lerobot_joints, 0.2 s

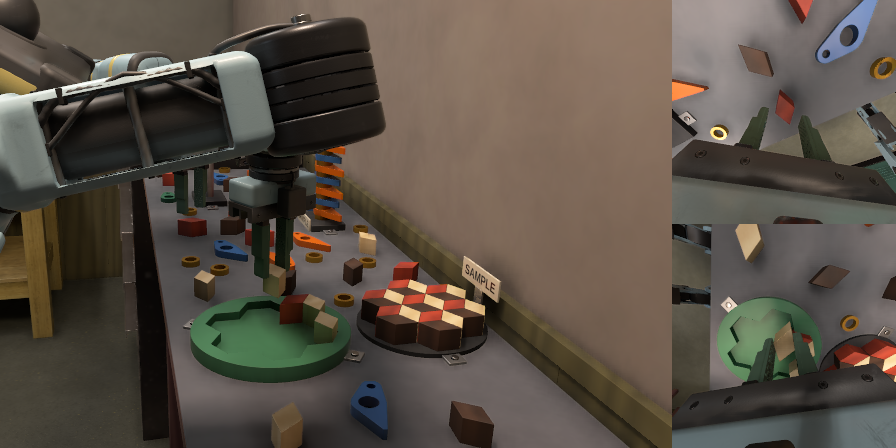R joints 136 15 -102 106 -78 78 -31, 428 -8 83, 0 0 -100, 87 49 0, 26. L joints 126 86 -95 131 91 -90 3, 363 385 60, -1 0 -100, -67 -75 0, 43. Torso joints 355. Base. Camera 245 -817 401, 30 91 -30, 95 -30 5
{"right_j1.pos": 136.0, "right_j2.pos": 15.0, "right_j3.pos": -102.0, "right_j4.pos": 106.5, "right_j5.pos": -77.9, "right_j6.pos": 78.3, "right_j7.pos": -30.9, "right_grip.pos": 24, "left_j1.pos": 125.8, "left_j2.pos": 86.0, "left_j3.pos": -94.8, "left_j4.pos": 131.2, "left_j5.pos": 90.7, "left_j6.pos": -90.2, "left_j7.pos": 3.4, "left_grip.pos": 39, "t1.pos": 354.9, "forward.pos": 0.0, "left.pos": 0.0, "turn_left.pos": 0.0}

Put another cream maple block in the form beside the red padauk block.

{"right_j1.pos": 135.5, "right_j2.pos": 14.4, "right_j3.pos": -102.6, "right_j4.pos": 106.5, "right_j5.pos": -78.9, "right_j6.pos": 78.0, "right_j7.pos": -30.3, "right_grip.pos": 20, "left_j1.pos": 124.3, "left_j2.pos": 86.0, "left_j3.pos": -95.7, "left_j4.pos": 131.9, "left_j5.pos": 88.4, "left_j6.pos": -88.9, "left_j7.pos": 5.2, "left_grip.pos": 39, "t1.pos": 354.8, "forward.pos": 0.0, "left.pos": 0.0, "turn_left.pos": 0.0}
